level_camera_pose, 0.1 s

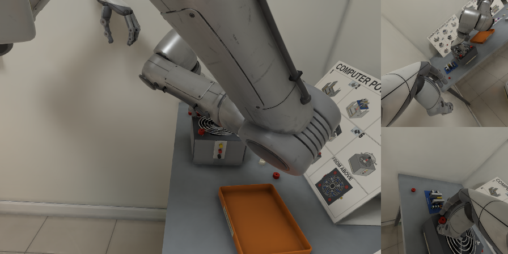R 49 329 667, 3 100 3, 73 -4 68, 25, tips 15 30 135, 25 71 135, 7 71 135, -11 43 71. L -224 168 836, 0 100 0, -100 0 10, 49, tips 13 -18 134, 25 -84 135, 6 -84 135, -11 -84 131. Base. Camera 438, 3 50 86, 100 -7 0
R512582417503600503573496568025t500500500i500500500m500500500r500500500 L444542459500600500400500510049t500500500i500500500m500500500r500500500 B500500500

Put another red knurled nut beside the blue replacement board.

R512582417503600503573496568014t501505500i500496500m500496500
